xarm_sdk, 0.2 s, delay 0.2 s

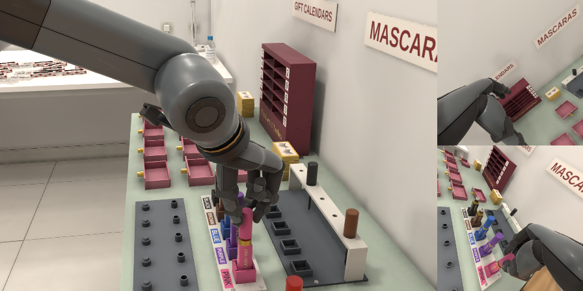R 544 -390 113, -1 -1 -100, 80 60 -1, 10, tips 16 34 123, 25 60 124, 6 61 124, -14 43 56. L 542 114 391, 0 0 -100, -100 0 0, 96, tips 17 13 122, 29 -106 123, 6 -107 125, -18 -107 121. Base. Camera 442 -925 448, 11 91 -39, 99 -12 0
right.set_servo_cartesian([544.0, -389.7, 113.4, -179.4, -0.1, 127.0])
right.set_gripper_position(90)
right.move_thumb(16.5, 33.7, 123.0)
right.move_index(24.7, 60.1, 124.3)
right.move_middle(5.6, 60.6, 124.3)
right.move_ring(-13.6, 42.8, 56.1)
left.set_servo_cartesian([542.5, 113.9, 390.9, -180.0, 0.0, -90.0])
left.set_gripper_position(850)
left.move_thumb(16.9, 12.7, 122.0)
left.move_index(29.1, -106.0, 123.5)
left.move_middle(5.6, -106.9, 124.6)
left.move_ring(-18.0, -107.0, 121.0)
base.move(0.0, 0.0, 0.0)

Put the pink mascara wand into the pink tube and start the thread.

right.set_servo_cartesian([544.2, -387.5, 110.8, -179.8, -0.6, 103.4])
right.set_gripper_position(0)
right.move_thumb(17.8, 45.2, 119.7)
right.move_index(23.8, 53.9, 122.4)
right.move_middle(5.6, 55.4, 122.3)
right.move_ring(-13.4, 42.0, 56.9)
left.set_servo_cartesian([543.2, 113.4, 390.4, -180.0, 0.0, -90.0])
base.move(-0.2, 0.0, 0.0)
